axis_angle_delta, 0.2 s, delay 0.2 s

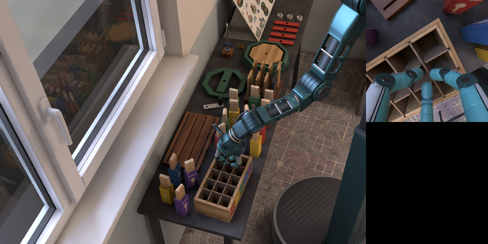R 222 433 108, 10 -3 -99, -57 -82 -3, 15, tips 0 -16 153, 13 7 152, -15 9 153. Base. Camera -586 1179 1527, 56 -39 -73, -64 -76 -9

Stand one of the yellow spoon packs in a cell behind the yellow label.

position: 0.0 0.0 1.2; rotation: 0.56 -0.42 -0.72 0.7; gripper: 2.6; thumb: 0.0 -0.7 -0.1; index: 0.8 0.4 0.0; middle: -0.5 0.3 0.0
